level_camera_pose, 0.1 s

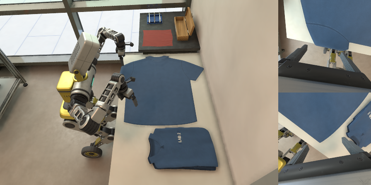R -125 967 701, 19 98 -4, 80 -18 -57, 110. L -194 1037 1179, 0 100 -1, -3 -1 -100, 110. Base. Camera 1959, -5 78 62, 100 6 0
R469742425519598496580482443110 L451759545500600499497499400110 B500500500

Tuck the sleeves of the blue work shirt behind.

R467746426514599497564489424110
